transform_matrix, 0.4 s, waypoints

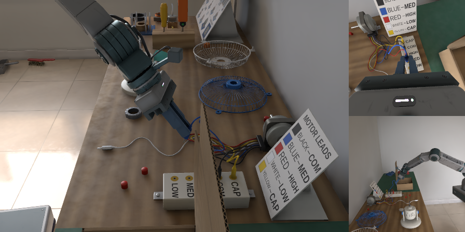R 739 -329 171, 56 -23 -80, -32 -95 4, 10. Camera 628 -920 589, 13 83 -54, 99 -15 -1
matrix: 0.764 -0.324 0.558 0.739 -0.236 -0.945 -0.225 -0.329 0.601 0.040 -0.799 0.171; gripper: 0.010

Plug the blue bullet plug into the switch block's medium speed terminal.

matrix: 0.614 -0.360 0.702 0.742 -0.225 -0.933 -0.281 -0.334 0.756 0.015 -0.654 0.115; gripper: 0.000
